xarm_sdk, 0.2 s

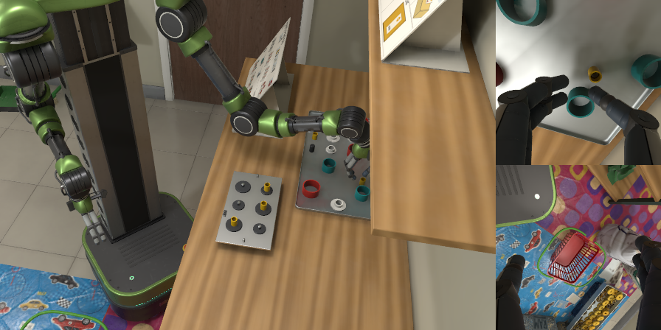R 174 -219 687, 34 0 -94, 94 0 34, 126, tips 0 -75 146, 12 74 147, -12 74 147. L 600 563 890, 0 -1 -100, 47 88 -1, 24, tips 0 21 146, 12 -20 146, -12 -20 146. Base. Camera 1244 -374 2012, -56 42 -72, 57 82 3
right.set_servo_cartesian([173.7, -219.0, 686.6, 159.9, 0.1, 90.0])
right.set_gripper_position(850)
right.move_thumb(0.0, -74.9, 145.6)
right.move_index(11.5, 73.7, 146.7)
right.move_middle(-11.5, 73.7, 146.7)
left.set_servo_cartesian([600.2, 562.7, 889.9, -179.6, 0.0, 151.8])
left.set_gripper_position(158)
left.move_thumb(0.0, 20.9, 145.7)
left.move_index(11.5, -19.6, 146.5)
left.move_middle(-11.5, -19.7, 146.3)
base.move(0.0, 0.0, 0.0)

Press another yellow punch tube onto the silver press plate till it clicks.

right.set_servo_cartesian([173.8, -219.3, 686.5, 159.9, 0.1, 90.0])
right.move_index(11.5, 73.6, 146.8)
right.move_middle(-11.5, 73.6, 146.8)
left.set_servo_cartesian([606.1, 589.2, 877.7, -180.2, -0.2, 154.0])
left.set_gripper_position(160)
left.move_thumb(0.0, 21.0, 145.6)
left.move_index(11.5, -19.7, 146.4)
left.move_middle(-11.5, -19.9, 146.2)
base.move(0.1, 0.0, 0.0)
